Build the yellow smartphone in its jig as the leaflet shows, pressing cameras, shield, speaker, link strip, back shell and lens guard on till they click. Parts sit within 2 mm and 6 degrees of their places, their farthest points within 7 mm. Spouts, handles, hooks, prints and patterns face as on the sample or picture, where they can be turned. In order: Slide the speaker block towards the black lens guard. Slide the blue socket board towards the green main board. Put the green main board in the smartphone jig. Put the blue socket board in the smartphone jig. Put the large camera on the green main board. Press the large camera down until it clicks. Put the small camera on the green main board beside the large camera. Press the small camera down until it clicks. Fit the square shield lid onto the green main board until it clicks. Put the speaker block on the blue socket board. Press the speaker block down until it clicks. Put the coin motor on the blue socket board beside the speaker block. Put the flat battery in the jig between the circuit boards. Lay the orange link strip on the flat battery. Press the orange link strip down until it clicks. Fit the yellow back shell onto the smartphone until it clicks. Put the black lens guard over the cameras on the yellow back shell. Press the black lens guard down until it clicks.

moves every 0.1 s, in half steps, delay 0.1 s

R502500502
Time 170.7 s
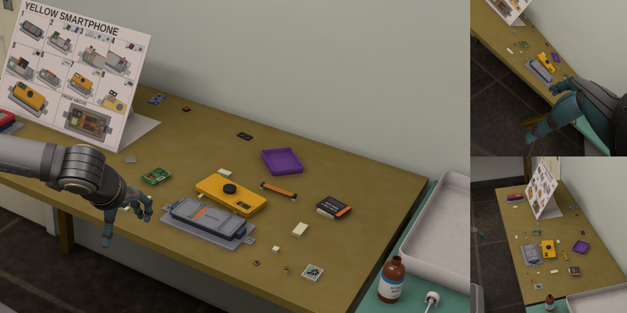C532 R462697495500600500555500584081t513490603i518589604m503590605e372642470

R500504502
R500518502e500518500
R500534500e500536500
R502552500e500550500
R502560500e502550500
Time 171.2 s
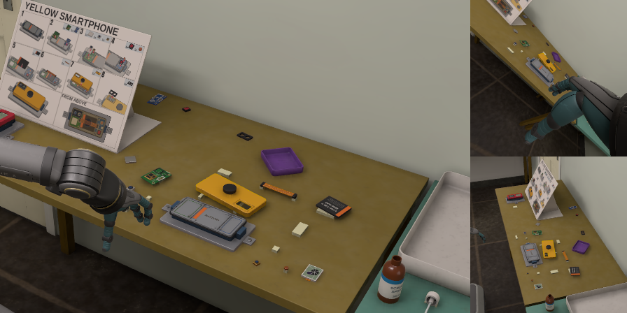C532 R462701495500600500555500584081t513490603i518589604m503590605e372647470

R502558502e502548500
R500550502e500548500
R500546502e500548500
R500546502e500548500
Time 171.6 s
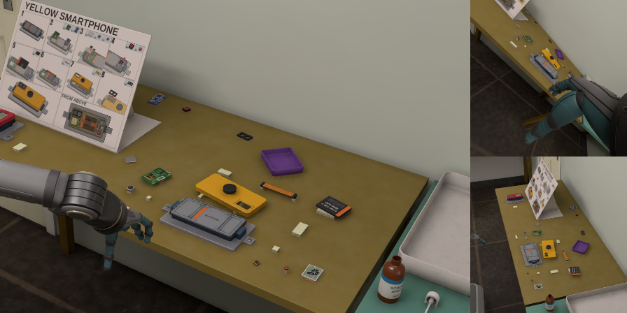C532 R462712495500600500555500584081t513490603i518589604m503590605e372656470

R502540502e500548500
R502526500e500540500
hold
hold
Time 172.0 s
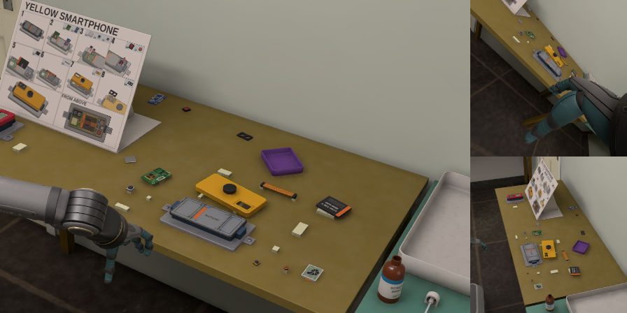C532 R462718495500600500555500584081t513490603i518589604m503590605e372663470

hold
hold
hold
B501500500
B506499501
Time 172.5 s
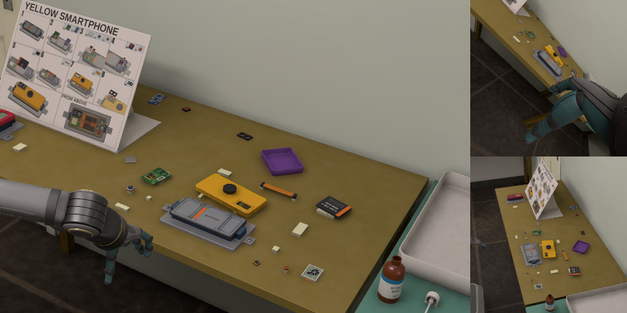C532 R462718495500600500555500584081t513490603i518589604m503590605e372663470

B516499502
B528498503
B540497504
B549496505
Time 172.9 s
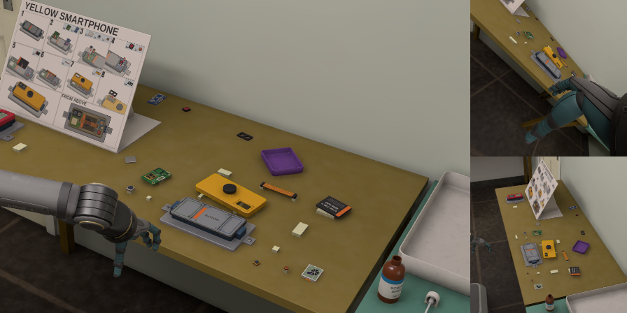C532 R468718504500600500554500584081t513490603i518589604m503590605e379663479

B556496505
B562495506
B567495507
B569495507
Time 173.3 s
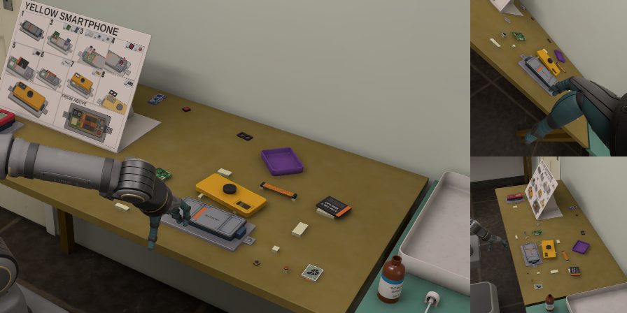C532 R483718526500600500553500585081t513490603i518589604m503590605e394663499

B569495507
B567495506
B563495506
R500500502 B557496506
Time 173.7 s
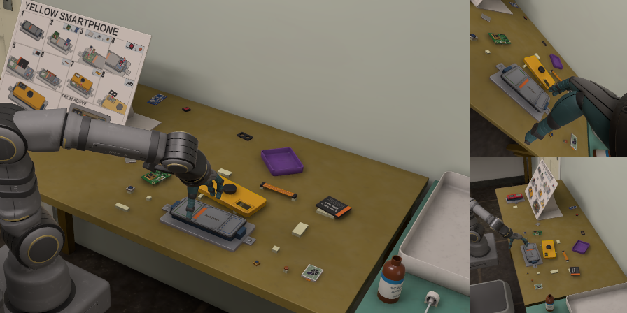C532 R499718551500600500551500586081t513490603i518589604m503590605e411663522

B549497505
B541497504
B531497503
B519498502
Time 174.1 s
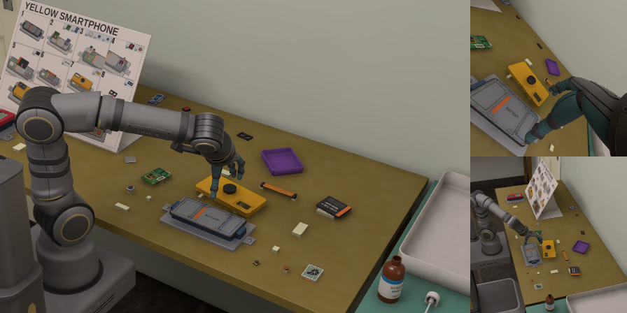C532 R509718567500600500550500587081t513490603i518589604m503590605e421663537

B508499501
hold
hold
hold
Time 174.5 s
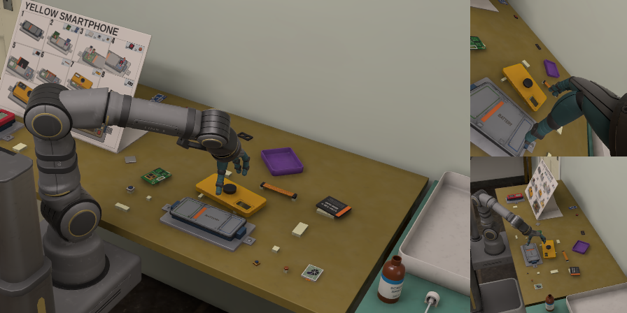C532 R510718568500600500550500587081t513490603i518589604m503590605e422663538

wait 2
Rt515507502i501506498m500503500
Rt540533497i502517491m500513497
Rt550558483i503524485m500523493
Rt532574466i504526480m500529487
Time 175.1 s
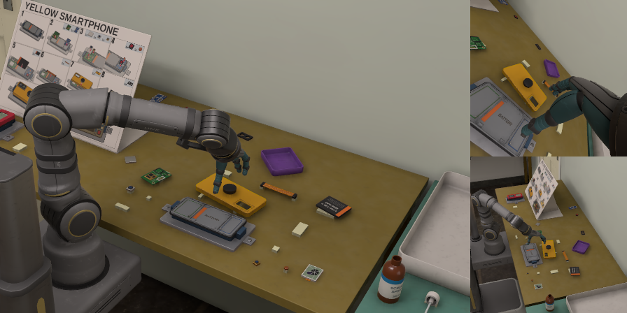C532 R510718568500600500550500587079t541507604i519599600m503598604e422663538

Rt497569462m500522487
Ri502508491
Rt487518490i500502498m500508492
Rt494503500i500496504m500498502
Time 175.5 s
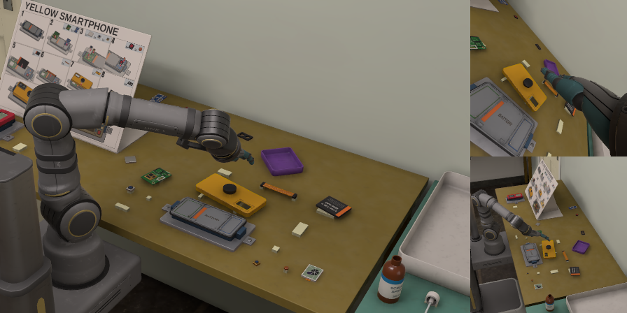C532 R510718568500600500550500587027t554582565i522619583m503624590e422663538

Rt494495508i501488511m501458518
Rt489489512i502483514m501417501
Rt481485512i502480513m501419465
Rt481488507i501487508m501452451
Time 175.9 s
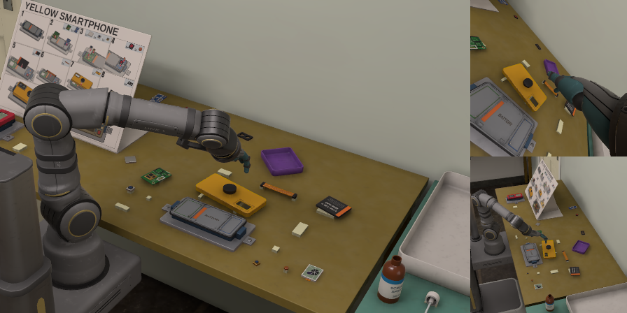C532 R510718568500600500550500587000t543576575i524606595m504561602e422663538

Rt487492504i500491504m500487464
Rt495497500i500494502
Rt499498501
R501500506t500498500m500500497
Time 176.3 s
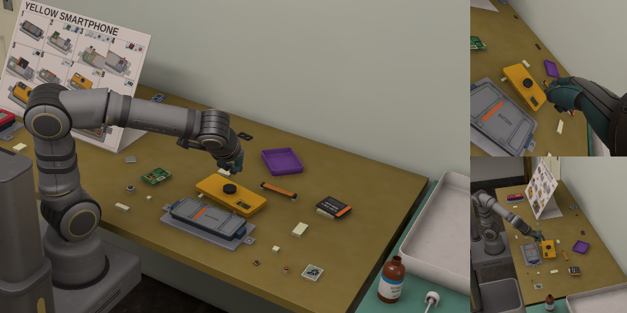C532 R510718568500600500550500587000t528567580i524593601m504533556e422663538

R496504527500496500500t500499500
R490510556502492500500
R482514587502486500500
R479518608502484502500
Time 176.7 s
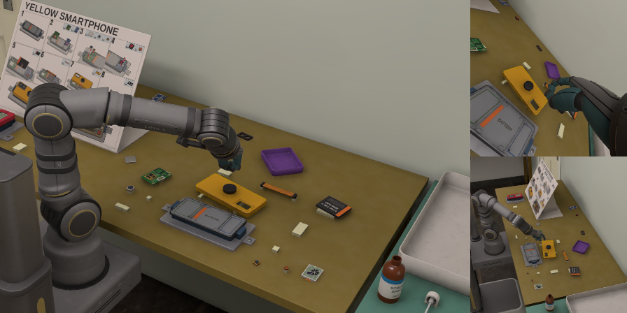C532 R508719575500600501547499588000t528566580i524592601m504533553e422663539

R476520616504482501500
R476520620504482501500
R474520621504482499500
R474520621504482499500
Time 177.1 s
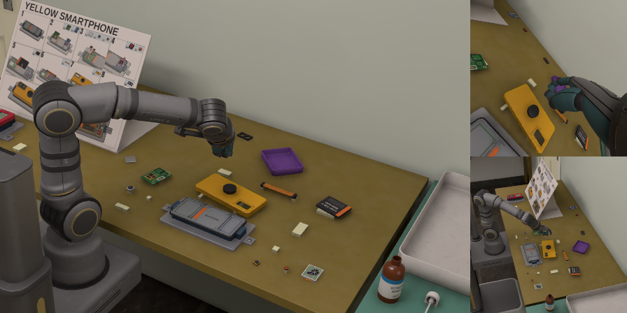C532 R504723596499600502537498593000t528566580i524592601m504533553e426662543

R474520619504482499500
R476520618506480499500
R476520620506480499500
R476518620506482499500
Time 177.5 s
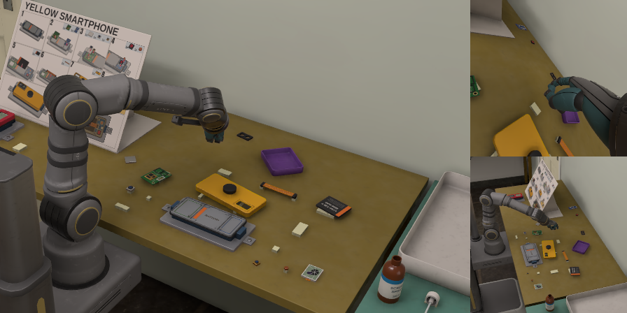C532 R499727618499600504525496597000t528566580i524592601m504533553e432663551

R474518621504482499500
R474520621504482499500
R474520621504482499500
R476520618506482499500
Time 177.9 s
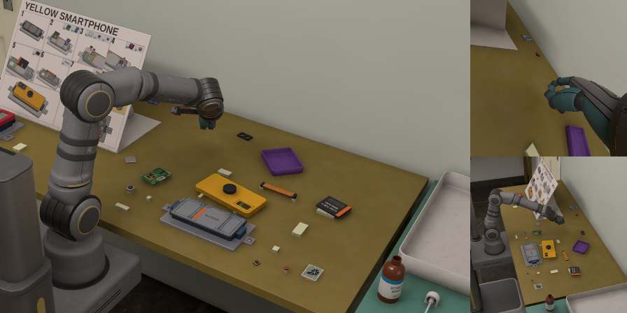C532 R494730640499600506514494599000t528566580i524592601m504533553e438665563

R476520618506482497500
R476520618506482497500
R476520618506482497500
R476518618506482499500
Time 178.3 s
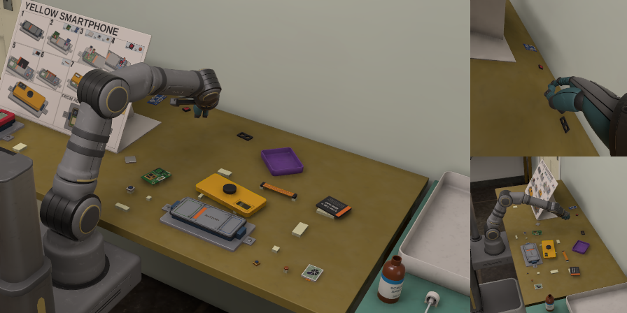C532 R490734662499600509502492600000t528566580i524592601m504533553e444672576

R476518618504482499500
R476518616504482499500
R478518602504484497500
R483514583506488497500
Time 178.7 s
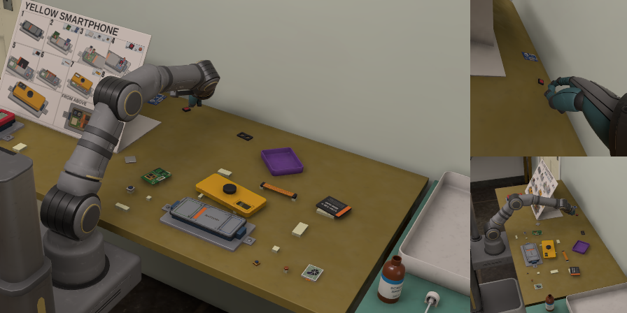C532 R485738684498599510491490599000t528566580i524592601m504533553e448684591

R491508550504492499500
hold
hold
hold
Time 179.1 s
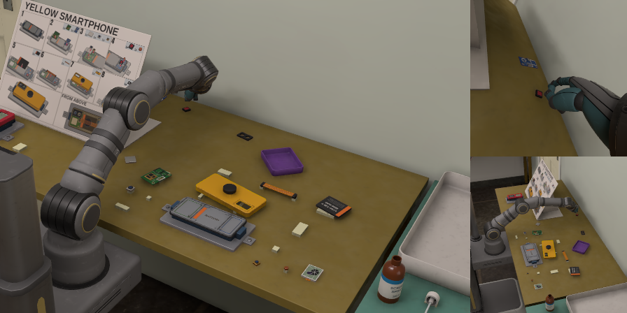C532 R483739693498599512486488598000t528566580i524592601m504533553e450690595

hold
hold
R502498500
R504496499
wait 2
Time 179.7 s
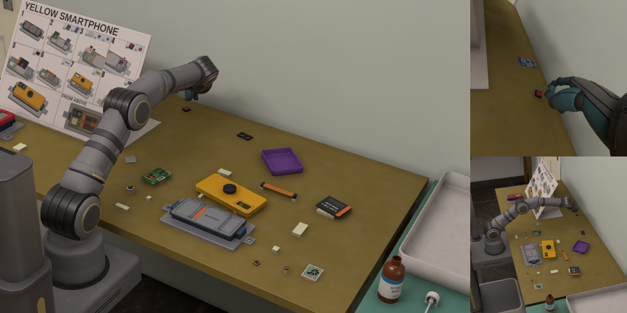C532 R483739693498599512486488598000t528566580i524592601m504533553e450690595

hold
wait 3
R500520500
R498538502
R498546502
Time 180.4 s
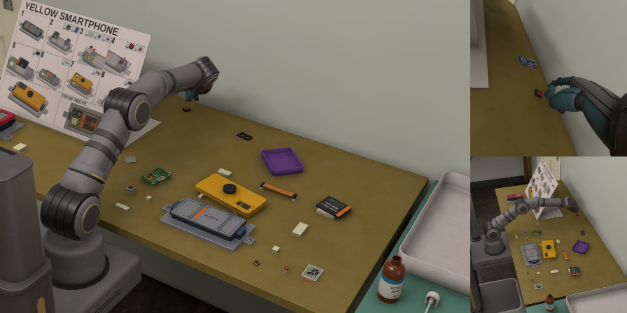C532 R483742693498599512486488598000t528566580i524592601m504533553e450691595

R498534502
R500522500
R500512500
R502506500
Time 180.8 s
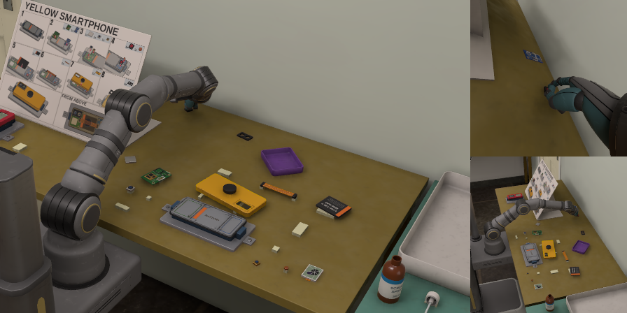C532 R483747693498599512486488598000t528566580i524592601m504533553e451692596

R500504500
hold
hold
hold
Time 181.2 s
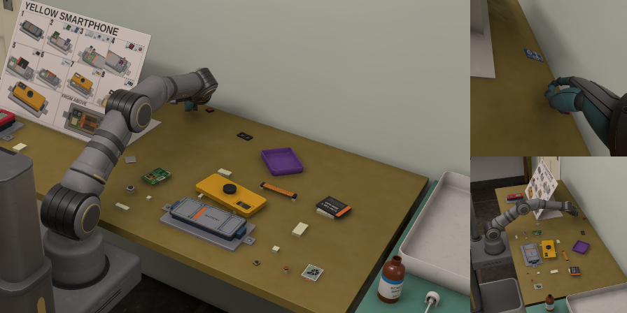C532 R483748693498599512486488598000t528566580i524592601m504533553e451692596

R508482499500502498500
R518466498500506498500
R544460498500518500500
R568468497500528500500
R574486498500530500500
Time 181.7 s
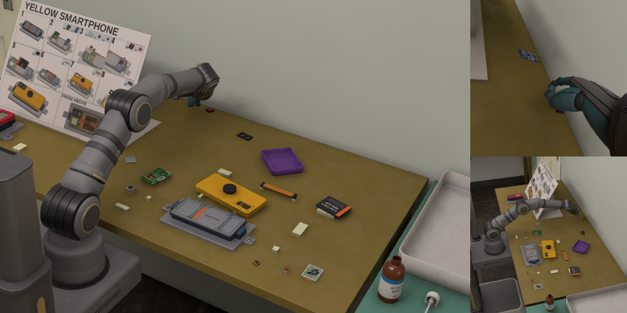C532 R488742693499599512492488599000t528566580i524592601m504533553e452693596

R563498499502524500500
R538504499500514500500
hold
R504500499500502500500
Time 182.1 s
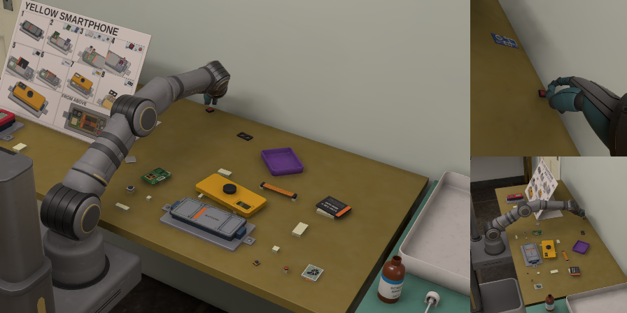C532 R498742693501599512506488599000t528566580i524592601m504533553e454696597

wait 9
R500500500
hold
hold
R500510500
R500522500
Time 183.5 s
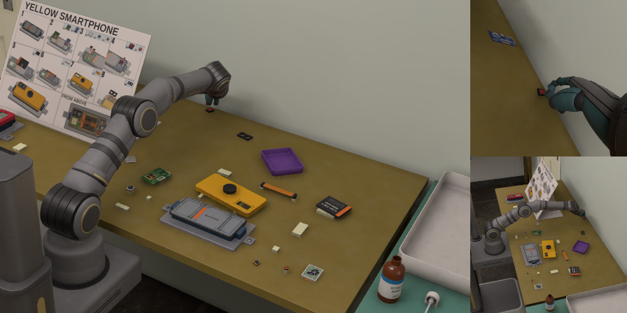C532 R498742693501599512506488599000t528566580i524592601m504533553e454696597

R500528500
R500524500
R502516500
R500512500
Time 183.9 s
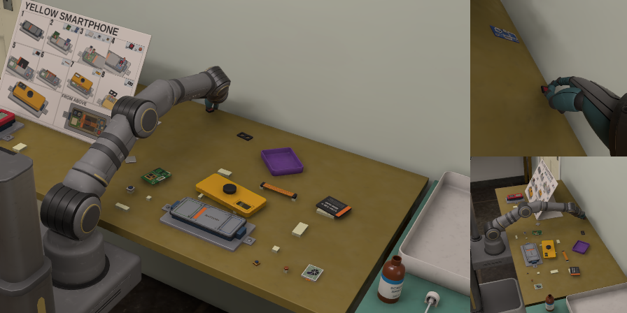C532 R498747693501599512506488599000t528566580i524592601m504533553e454697597

hold
hold
Ri500499501
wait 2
Ri500500501
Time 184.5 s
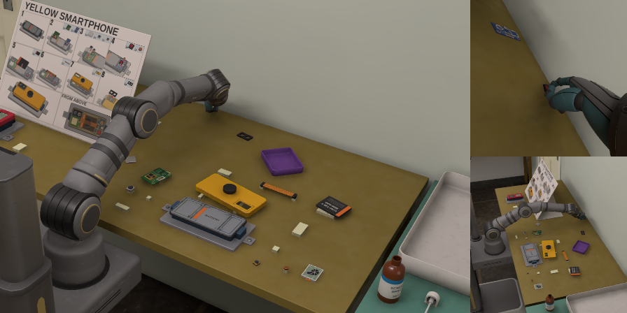C532 R498748693501599512506488599000t528566580i524592602m504533553e454697597

R502502498
R501502496i500501500
R501502492
R502500484i499499500
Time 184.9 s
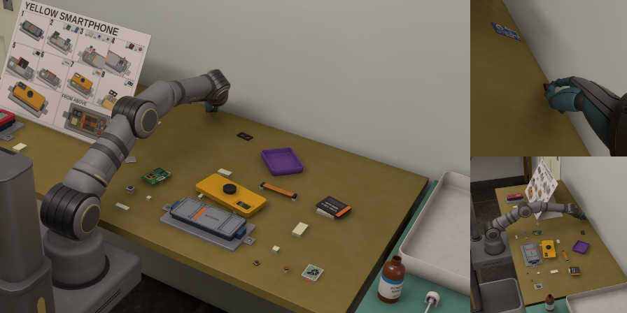C532 R498748693501599512506488599000t528566580i525594602m504533553e454696597

R504500473i499499500
R505500463
R506502455i500499500
R505500447i500498500
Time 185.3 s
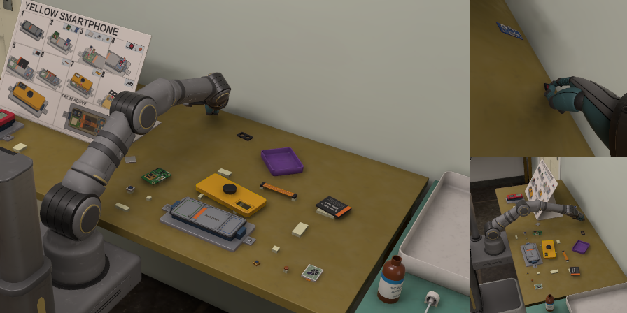C532 R498748687501599512506487599000t528566580i524595601m504533553e454690593

R506500443i500497501
R506500441i500496501
R506500445
R505502449i500496501
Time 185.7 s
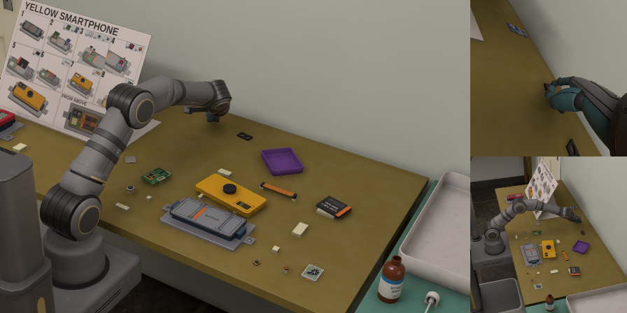C532 R499748676501599513506487599000t528566580i524593601m504533553e453683586

R506502455
R503502465
R503502475
R502502486
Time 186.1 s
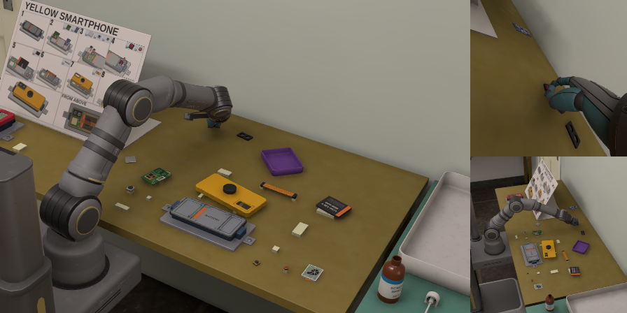C532 R500748669501599513506487599000t528566580i524592601m504533553e453679581

Ri500497502
hold
R500502500i499496502
Ri499497501
hold
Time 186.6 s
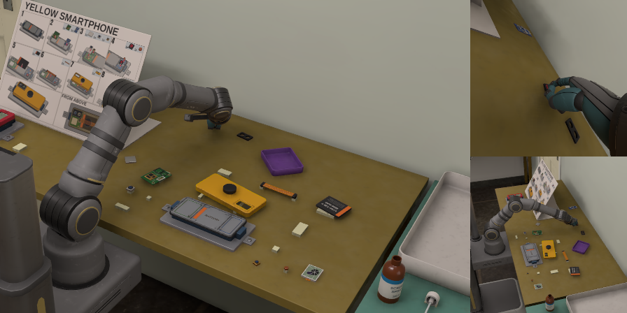C532 R500748668501599513506487599000t528566580i524592602m504533553e453679581

R497490505
R488468512498496500500
R468452533498490500500i500497501
R441452555500482500500i500501500
R421464573500476500500i500502499
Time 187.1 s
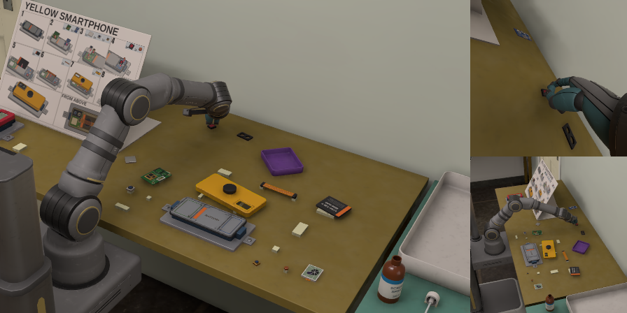C532 R496742672500599512503488599000t528566580i524590603m504533553e450679582

R411476583500472500500
R407486586500470500500
R407496586502470500500
R407504586502470502500i500501500
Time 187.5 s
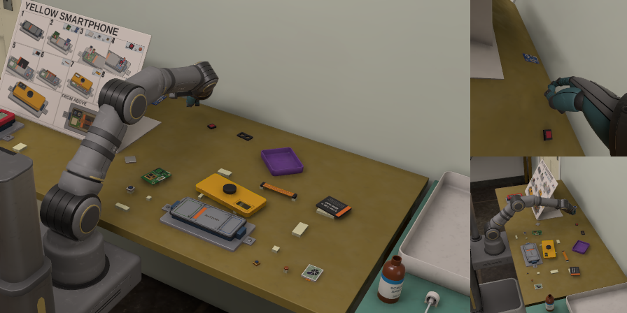C532 R480738687498599512485488598000t528566580i524592602m504533553e448684591

R409510585502470502500
R416520576502474502500
R432528562502478500500
R455528541502486500500
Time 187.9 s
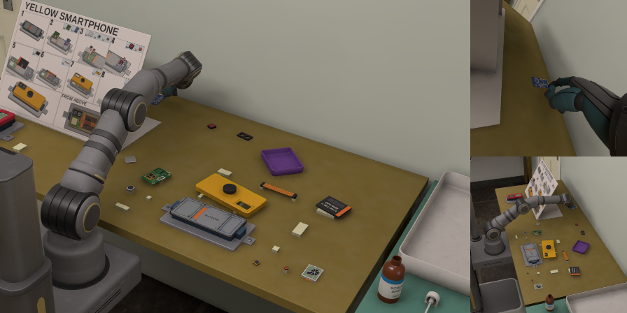C532 R464741702496599512468488594000t528566580i524593602m504533553e447698601

R479516521
hold
hold
hold
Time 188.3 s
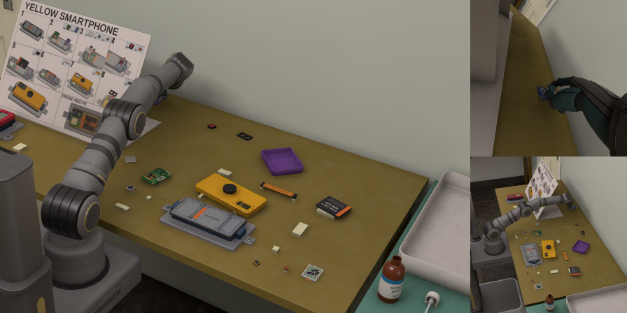C532 R459744706495599512464487592000t528566580i524592602m504533553e447702604

hold
hold
hold
R502498500
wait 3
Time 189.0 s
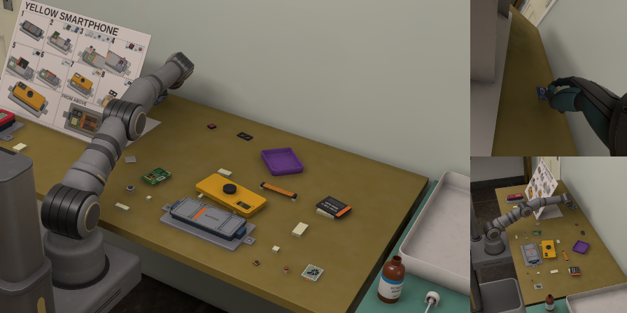C532 R459744706495599512464487592000t528566580i524592602m504533553e447702604

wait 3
R502510498
R502522498
R502526498
R500522498
R500516500
